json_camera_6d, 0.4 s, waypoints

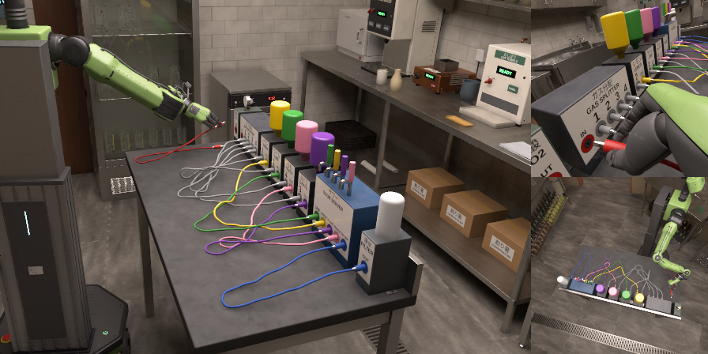R -196 -218 2142, 62 47 62, 57 28 -78, 4, tips 15 33 124, 16 59 126, 7 45 63, -10 43 55. Base. Camera 845, 4 -90 -42
{"arm": {"position": [-0.196, -0.218, 2.142], "rotation": [0.542, -0.835, 0.093, 0.566, 0.281, -0.775], "gripper": 0.004, "thumb": [0.015, 0.033, 0.124], "index": [0.016, 0.059, 0.126], "middle": [0.007, 0.045, 0.063], "ring": [-0.010, 0.043, 0.055]}, "base": [0.000, 0.000, 0.000]}

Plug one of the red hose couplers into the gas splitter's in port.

{"arm": {"position": [-0.167, -0.204, 2.148], "rotation": [0.630, -0.770, 0.103, 0.476, 0.278, -0.834], "gripper": 0.000, "thumb": [0.017, 0.044, 0.121], "index": [0.017, 0.048, 0.122], "middle": [0.007, 0.045, 0.062], "ring": [-0.010, 0.043, 0.056]}, "base": [0.000, 0.000, 0.000]}
